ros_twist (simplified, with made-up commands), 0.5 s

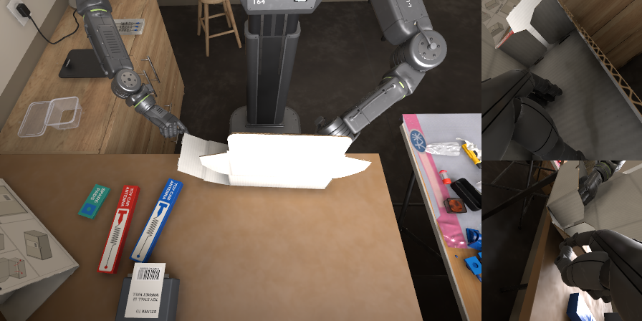R 433 -336 886, 39 3 -92, 25 96 13, 0, tips 27 66 80, 26 92 102, 4 33 54, -8 32 49, -19 32 45. L 507 23 844, 1 -1 -100, -12 99 -1, 81, tips 13 10 103, 18 -88 105, 3 -89 105, -11 -90 102, -24 -88 86. Base. Camera 857 -87 1560, -45 -4 -89, -2 100 -3

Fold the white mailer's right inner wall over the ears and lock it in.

right_twist: {linear: {x: 0.035, y: 0.178, z: 0.093}, angular: {x: 0.35, y: 0.48, z: -0.14}}
right_gripper: {position: 0.000}
right_thumb: {thumb_x: 0.000, thumb_y: 0.000, thumb_z: 0.000}
right_index: {index_x: -0.003, index_y: 0.001, index_z: 0.000}
right_middle: {middle_x: 0.000, middle_y: 0.000, middle_z: 0.000}
right_ring: {ring_x: 0.000, ring_y: 0.000, ring_z: 0.000}
right_little: {little_x: 0.000, little_y: 0.000, little_z: 0.000}
left_twist: {linear: {x: 0.000, y: 0.000, z: 0.000}, angular: {x: 0.00, y: 0.00, z: 0.00}}
left_gripper: {position: 0.071}
left_thumb: {thumb_x: 0.000, thumb_y: 0.000, thumb_z: 0.000}
left_index: {index_x: 0.000, index_y: 0.000, index_z: 0.000}
left_middle: {middle_x: 0.000, middle_y: 0.000, middle_z: 0.000}
left_ring: {ring_x: 0.000, ring_y: 0.000, ring_z: 0.000}
left_little: {little_x: 0.000, little_y: 0.000, little_z: 0.000}
cmd_vel: {linear: {x: 0.000, y: 0.000}, angular: {z: 0.000}}
